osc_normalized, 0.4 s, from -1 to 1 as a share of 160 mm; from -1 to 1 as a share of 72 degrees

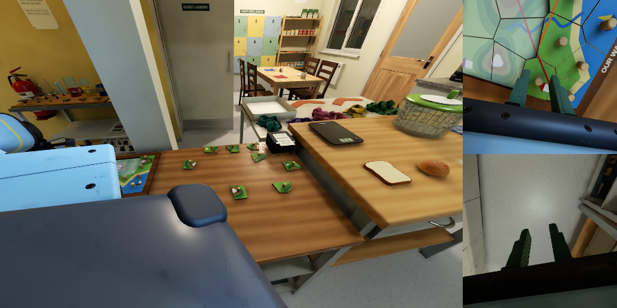R 384 -365 241, 0 0 -100, 0 100 0, 30. L -115 801 53, 17 -5 -98, -30 -95 -1, 31. Base. Head 56 38. Camera 166 72 514, 45 65 -61, 83 -56 0

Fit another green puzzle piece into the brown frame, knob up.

[0.000, 0.000, 0.000, 0.000, 0.000, 0.000, 0.46, 0.596, -0.163, 0.080, 0.006, 0.019, -0.119, 0.45, 0.000, 0.000, 0.000, 0.000, 0.000]
